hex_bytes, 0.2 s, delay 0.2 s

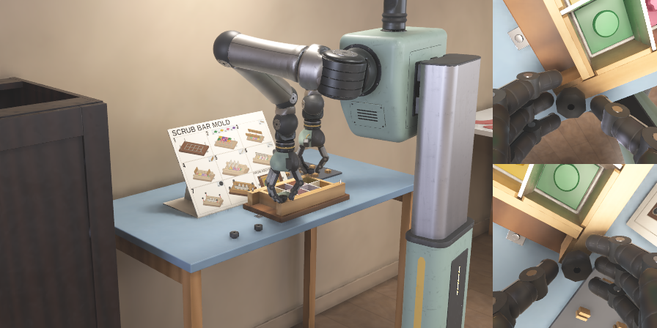R 224 716 2364, -1 100 2, -97 -1 24, 33, tips 0 -24 145, 23 19 146, 0 26 147, -23 19 146. L 114 717 2076, -1 100 -1, 98 1 21, 33, tips 0 23 145, 23 -20 146, 0 -27 148, -23 -20 146. Base. Camera 1638, 0 28 96, 100 1 0

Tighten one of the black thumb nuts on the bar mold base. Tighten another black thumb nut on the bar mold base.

7F47FA7FD7FB811295B8080080080080080E8058007F480A8008008008128067F88097FD2A8BAE80080080080080080080080E8028007F3801800800800
